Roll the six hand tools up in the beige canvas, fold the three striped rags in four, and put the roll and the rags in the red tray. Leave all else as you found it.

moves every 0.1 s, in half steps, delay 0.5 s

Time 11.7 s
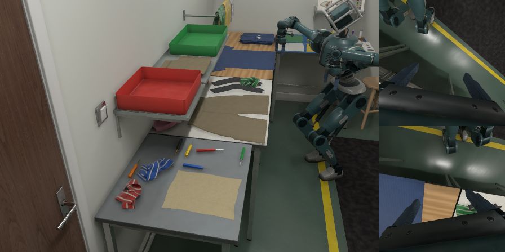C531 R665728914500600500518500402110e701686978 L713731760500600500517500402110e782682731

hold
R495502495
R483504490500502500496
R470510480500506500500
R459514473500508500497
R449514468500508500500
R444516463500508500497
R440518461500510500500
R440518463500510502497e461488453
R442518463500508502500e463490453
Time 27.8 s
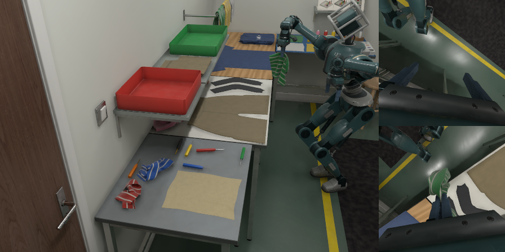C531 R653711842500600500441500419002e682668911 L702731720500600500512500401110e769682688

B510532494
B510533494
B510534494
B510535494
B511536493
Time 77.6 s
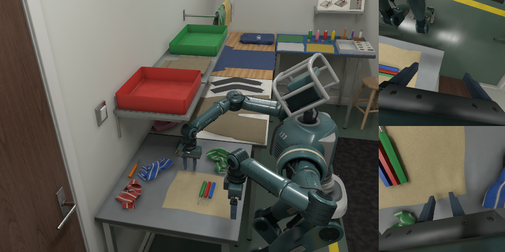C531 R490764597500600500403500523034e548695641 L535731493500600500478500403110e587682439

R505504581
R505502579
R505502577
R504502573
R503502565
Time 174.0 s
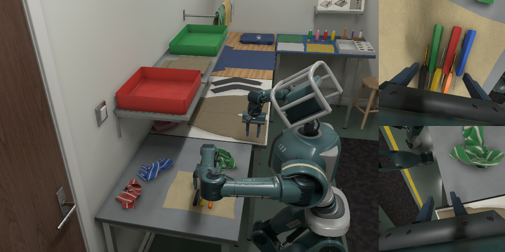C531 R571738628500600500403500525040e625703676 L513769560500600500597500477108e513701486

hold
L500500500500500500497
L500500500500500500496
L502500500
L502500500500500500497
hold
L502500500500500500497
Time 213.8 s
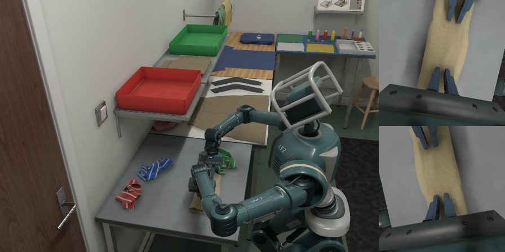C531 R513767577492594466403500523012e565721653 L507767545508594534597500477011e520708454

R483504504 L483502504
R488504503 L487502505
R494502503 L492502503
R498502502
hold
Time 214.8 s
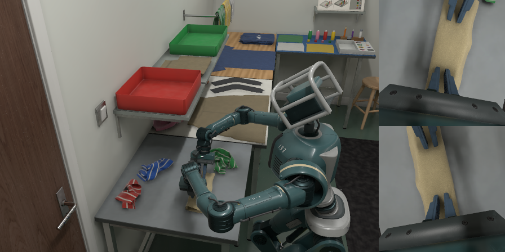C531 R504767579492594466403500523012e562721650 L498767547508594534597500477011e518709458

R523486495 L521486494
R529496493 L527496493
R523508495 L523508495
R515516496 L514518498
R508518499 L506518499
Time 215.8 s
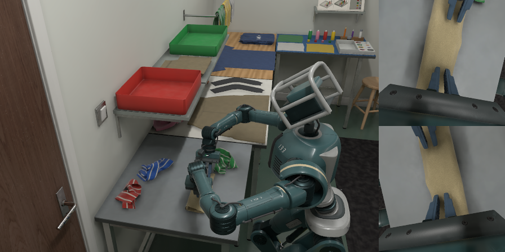C531 R511765578492594466403500523012e564720652 L504765546507594533597501477011e520708455

hold
hold
R500500498
hold
hold
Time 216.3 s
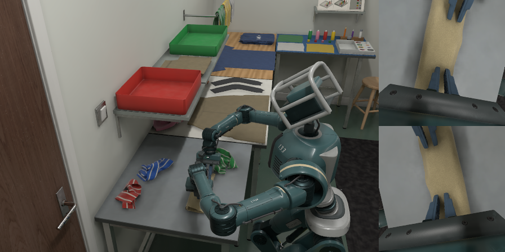C531 R511767578492594466403500523012e564721653 L505767546507594533597500477011e520709455

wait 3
R500502500 L500502500
hold
R496502500 L498502502
R492502501 L494502501
R488502503 L488502503
R483502504 L483502504
R477502505 L479502506
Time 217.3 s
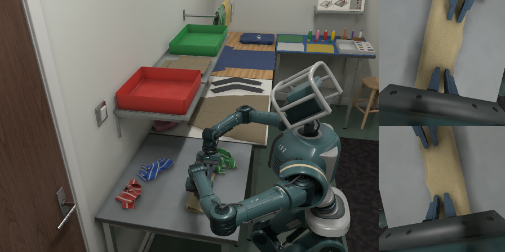C531 R511767577492594466403500523012e564721652 L505767546507594533597500477011e520709455

R475502505 L475502507
R473502507 L473502507
R473502507 L473502507
R473500505 L475500507
R473500505 L473500505
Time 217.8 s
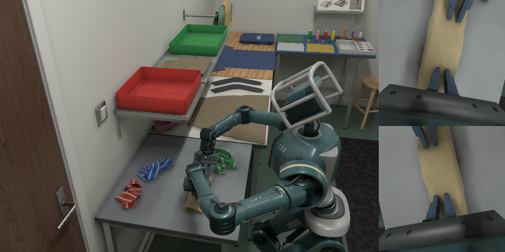C531 R508767578492594466403500523012e563721652 L502767546507594533597500477011e519709456

R473502507 L473500507
R473502507 L473502507
R475502507 L473502507
R473502507502500500500 L475502507
R475502507 L475502505
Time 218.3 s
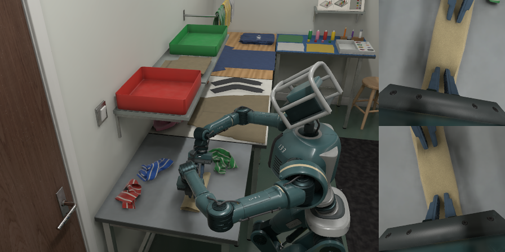C531 R501767580492594466403500523012e560721649 L494767548508594533597500477011e518709460

R477502507 L477502505
R479500504 L481502506
R484502502 L486500502
R490502501 L490500501
hold
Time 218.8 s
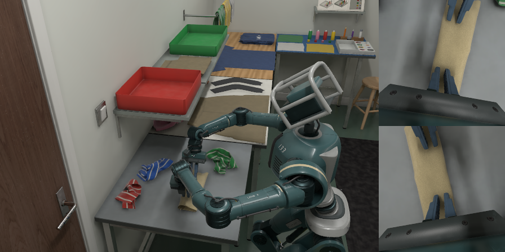C531 R494767581492594467403500523012e557720645 L487766550507594533597500477011e517710464

R500504500
hold
hold
hold
R502498500 L502494500
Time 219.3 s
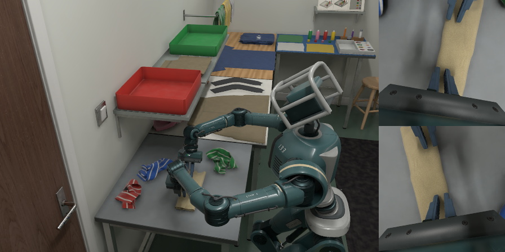C531 R489767582492594467403500523012e555720643 L483767551508594533597500477011e516710467

R504492500 L502488500
R508484499 L506484499
R514480500 L512482497
R523486497 L523488497
R529494493 L529496493
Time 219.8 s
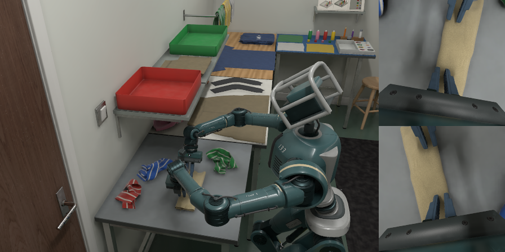C531 R490767582492594467403500523012e555720643 L483766551507594533597500477011e516710467

R533500492 L531500492
R533502494 L531502492
R525508495 L525508495
R517516496 L516514498
R508516499 L508516499
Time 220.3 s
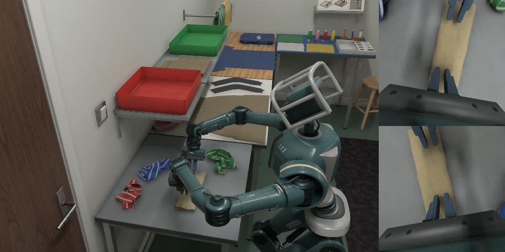C531 R494764582492594467403500523012e557718645 L487763550507594533597501477011e516708465

R502512500 L502514498498502498500
hold
L500502500500500500500
hold
R500500498
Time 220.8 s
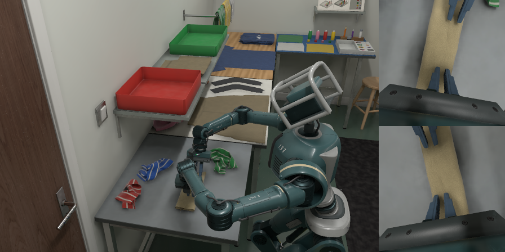C531 R500766580492594467403500523012e560720648 L493765548507594533597501477011e518709460

hold
hold
R500502500
L500502502
R498502500
R494502499 L496502502
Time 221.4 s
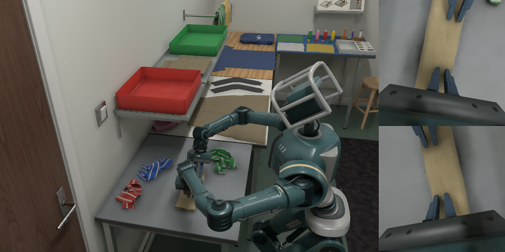C531 R500767580492594467403500523012e560720648 L494766548508594533597500477011e518710461

R490502501 L490502501
R485502504 L485502504
R481500506 L481502506
R477502505 L477502505
R473502505 L475502507
R473500505500500502500 L475502507
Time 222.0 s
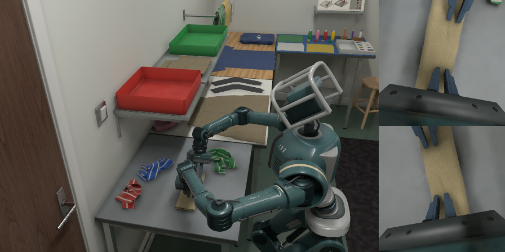C531 R500767580492594467403500523012e560721648 L493766549508594533597500477011e517710461

R473502507 L475500507
R473504507 L473502507
R473504507 L473504507
R473504507 L475502505
R473504507 L473502505
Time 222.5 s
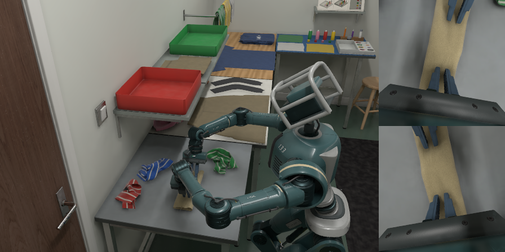C531 R494768581493594467403500523012e557720645 L488767550508594533597500477011e516710464

R475504507 L473502507
R475502507 L475502507
R475502507 L477502507
R477500503 L479500506
R483502504 L483500504
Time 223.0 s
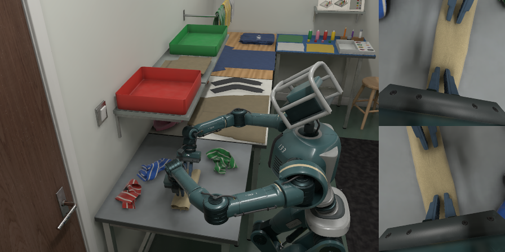C531 R487767583492594467403500523012e554720641 L481766552508594533597500477011e515711469

R488502503 L488502503
L494502501
hold
hold
R500496502 L500496500
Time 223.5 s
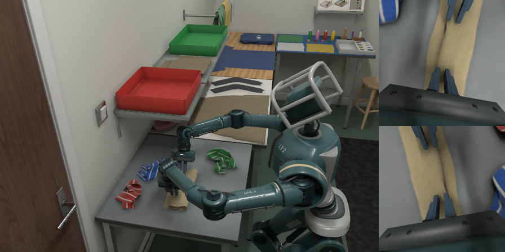C531 R480767584492594467403500523012e551719637 L474767553508594533597500477011e514711475

R502490502 L502488498
R506482501 L506482497
R512480499 L513482495
R521486496 L521488494
R529494493500500498500 L527494493
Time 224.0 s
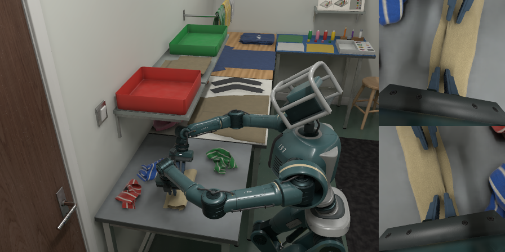C531 R479767585492594467403500523012e551719636 L472767554508594533597500477011e514711476

R533498492 L531498494
R531502492 L531502494
R525510495 L525508495
R519514496 L517514496
R508514499 L506516497
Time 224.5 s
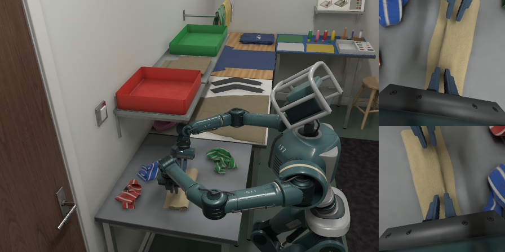C531 R481764585492594467403499523012e552717638 L475763553508594533597500477011e514710473

R502512498 L502512498
R500508500 L500508500
hold
hold
hold
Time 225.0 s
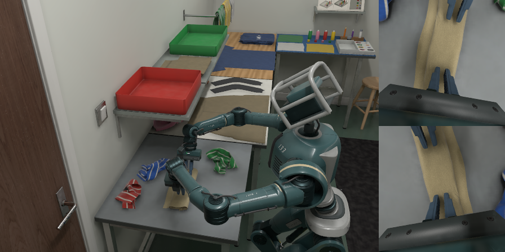C531 R489765583492594467403500523012e555719643 L482764551508594533597500477011e515710468

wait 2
R500502498
hold
R498502500 L498502502
R494502501 L494502503
R488502503 L488502503
R481500504 L483502504
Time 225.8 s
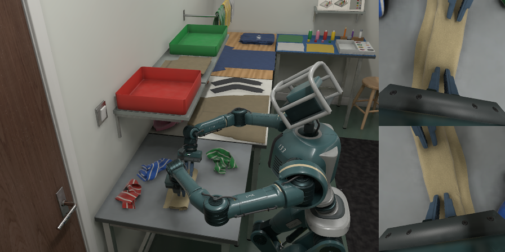C531 R489767583492594467403500523012e555720643 L483766551508594533597500477011e515711468

R477500505 L479502506
R475500505 L475502507
R473500505 L473502507
R473502505 L475502507
R473502505 L475502505
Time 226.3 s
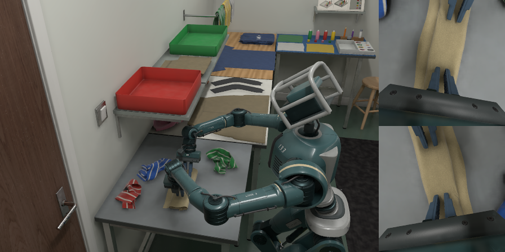C531 R487767583493594467403500523012e555720642 L481767551508594533597500477011e515711469

R473502507 L475502505
R473502507 L473502507
R473502507 L473502507
R473500505 L473500507
R473502505 L473500505
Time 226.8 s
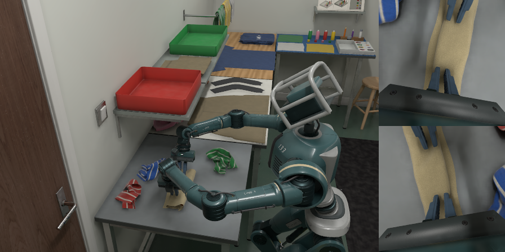C531 R480767585493594467403501523012e551719637 L474767553508594533597500477011e514712474

R473502507 L475502505
R477502505 L477502505
R481502504 L481502506
R485502504 L485500504
R490502503 L492500503
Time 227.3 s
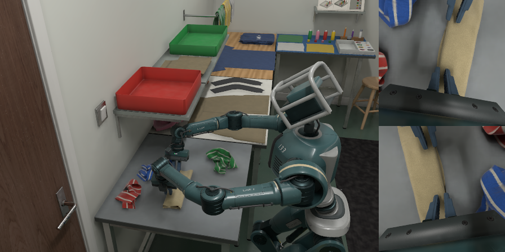C531 R473767586493594467403501523012e548718631 L467767555508594533597500477011e513712481

hold
hold
hold
R502488502500500502504 L500488498500498500504
R508472503500500502510 L502474496500498500510
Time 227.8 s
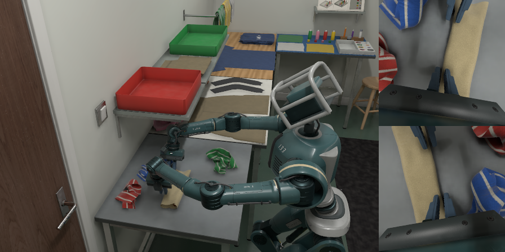C531 R468767588493594467403501523012e545716624 L461767556508594533597500477011e513712488

R526464501 L517464492
R546466501500500500504 L532462486502500500504
R566478500 L551474478
R581490497500500500504 L566488473500500498504
R585498496 L569494474
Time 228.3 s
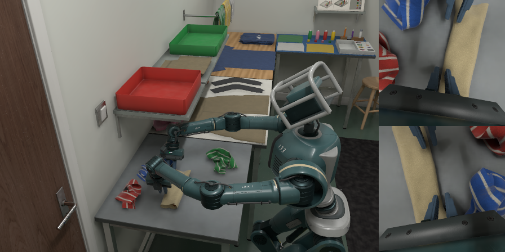C531 R468766588492594467403500523020e545716624 L461765556508594533597500477019e513711488

R583500498498500498503 L567494474500500500504
R583498498 L567494474
R583492498500500498504 L566488473500500498504
R572472506504500498500 L555470474494502499500
R554450516508500497504 L543452475490502501503
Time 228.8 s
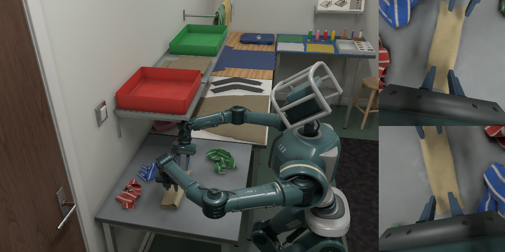C531 R484760588491594467403499523030e553715640 L474758551508594534597500478029e514708473

R538434522513500495500 L531438479486500502500
R526428523515498496500 L520434480486500502503
R520430522515498496500 L516436484488500503500
R518438520513500495504 L516442486488500501500e504458502
R514452516508500497500 L511456489490500501500e501466508
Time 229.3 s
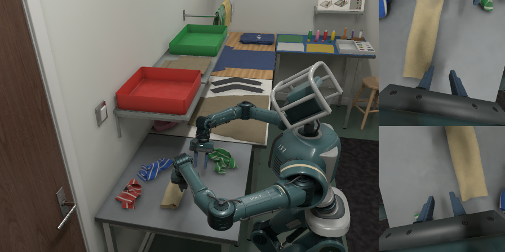C531 R505755588491595469403499524041e564716654 L491753543507595531597500477040e518706458

R509466513506500497500 L507468493494500501500
R503484506 L504484496
L500496498498500500500
hold
L500500500
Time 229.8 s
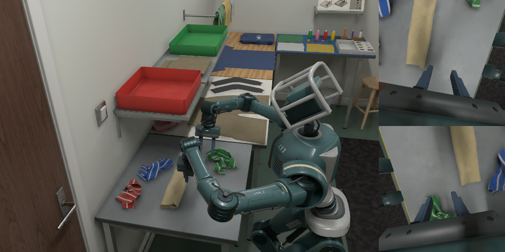C531 R512737594495598481403499523045e565705656 L496736538504598520597500478043e519696457

hold
L500500500 B499497500
R500500500 B497492500
B495487500
B493481501
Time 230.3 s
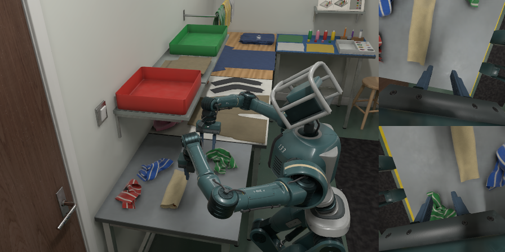C531 R513734595496598483403500523045e565702656 L497733537504598517597500478043e519693458

B491477501
B489473501
B488470500
B487467500
B487465501
B487464501
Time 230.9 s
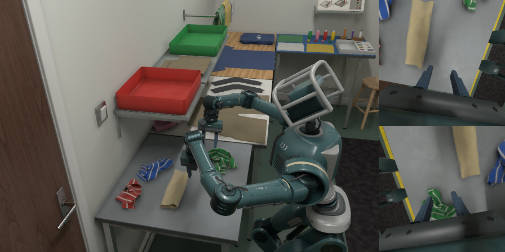C531 R516734600496598483403500523045e568702660 L500733542504598517597500478043e523693463

B486464501
B486465501
B487467501
B489470501
B490473501
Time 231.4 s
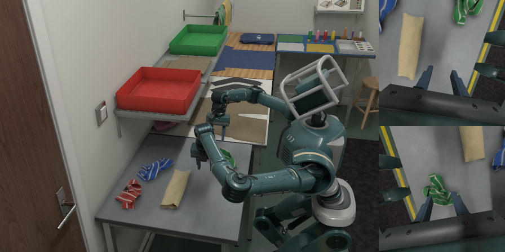C531 R526734615496598483403500523045e578702675 L511733557504598517598500478043e533693477

B491477500
B493482500
B495487500
B497492500
hold
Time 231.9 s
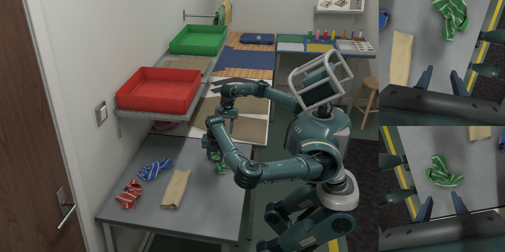C531 R537734631496598483403500522045e589702692 L522733573504598517598500478043e545693494

hold
L500502500
R497502508498500500500 L507506509498500500500
R496502516496500502500 L516512520496500502497
R495504522492500501500 L525520531494500501500
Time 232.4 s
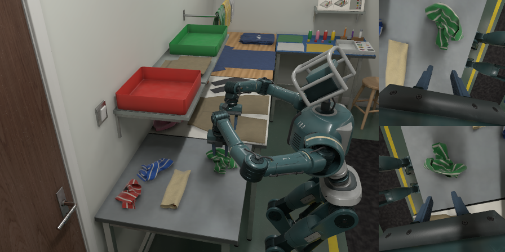C531 R543734639496598483403500522045e595702700 L528733581504598517598500478043e551693502

R493506525490500503497 L530524538492502501497
R492508531490500503500 L535528544490502503500
R490508535490500503500 L539532549490500503497
R490508537488500503500 L540534551490500503500
R489508539488502503500 L542534553490502503497
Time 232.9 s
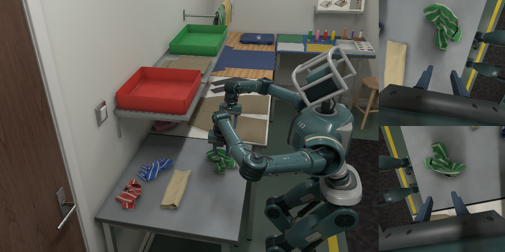C531 R542734641496598481403500523045e596703701 L529735583503599516598500478042e550693504

R490508537488500503500 L538536551490502503500
R490506535488500503497 L535542546492500501500
R490506533490500503497 L528546539496500502500
R493506529492500503500 L519546530
R495504522494500501500 L512538519
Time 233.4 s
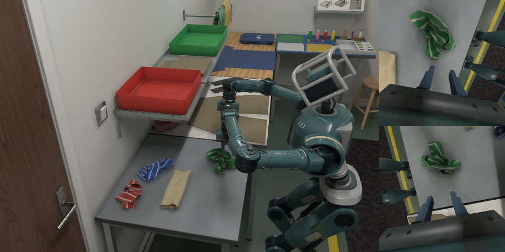C531 R540736649493595471403500522042e602707706 L539743595501600506597500478036e546693517

R496504516494502501500 L507530513
L503516506
R500500502500500500500
hold
hold
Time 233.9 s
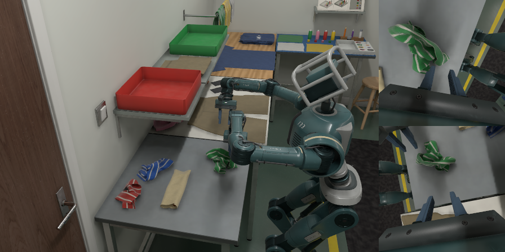C531 R538738659491592461403500523039e608710709 L548754607500600500597500477033e544697532

L502504500
L504508498
L506516499
L508520499500500498500
L508524499
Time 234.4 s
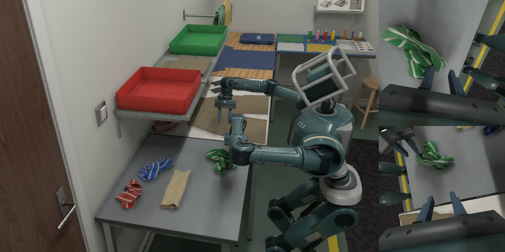C531 R537738661490591459403500523039e609710710 L549758608500600500597500477033e544699533

L504526498
L504526498e500506502
L504524498
L502524498
L502522500
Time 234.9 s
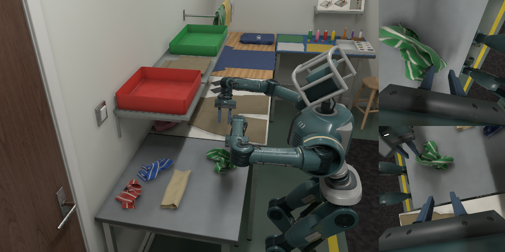C531 R537738661490591459403500523039e609710710 L550761608500600500597500477033e544700533

L500518500
L500510500
L500506500
hold
hold
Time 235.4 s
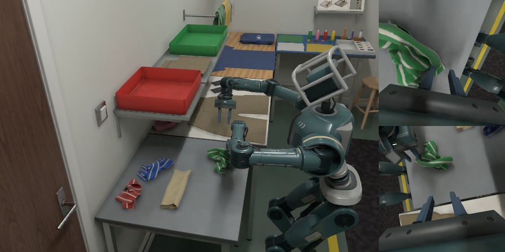C531 R537738661490591459403500523039e609710710 L551768608501600500597500477033e544703534

hold
hold
hold
hold
hold
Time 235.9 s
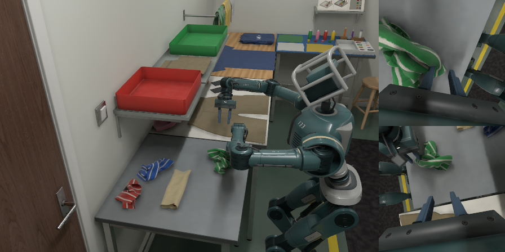C531 R537738661490591459403500523039e609710710 L551771608501600500597500477033e544705534

hold
L502504500
hold
L500506500
hold
L500504500
L500504500498500500496
L498504502
L498504502500500500495
L498504500
L498506500500500498496
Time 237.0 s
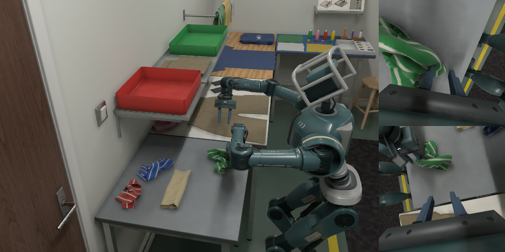C531 R537738661490591459403500523039e609710710 L551772608500600500597500477033e544705534

L496506500
L496504500500500500496
L496506502
L498506500498500498493
L496506500
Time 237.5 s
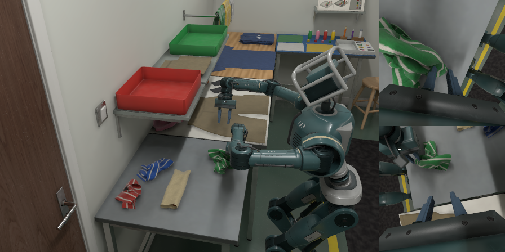C531 R537738661490591459403500523039e609710710 L551772608500600500597500477024e544705534

L498506500500500498497
L498506500500500500500
L496506502500500500497
hold
L496508502
